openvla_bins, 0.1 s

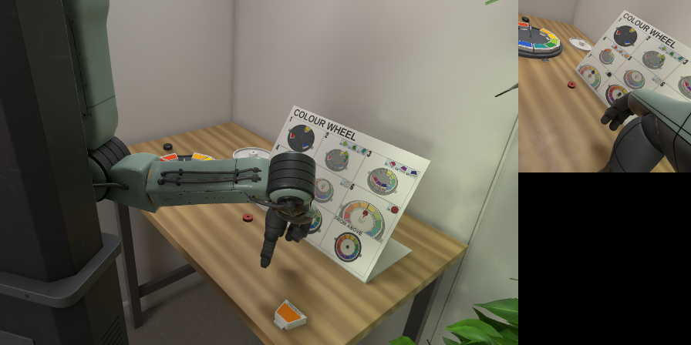R 36 151 814, -21 84 49, 42 -38 83, 86, tips 19 3 149, 31 108 150, 8 108 150, -14 49 80. Base. Camera 615, 5 -88 -47

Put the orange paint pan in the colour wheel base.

133 141 113 127 148 131 190 128 128 128 128 128 128 128 128 128 128 128 128 128 128 128
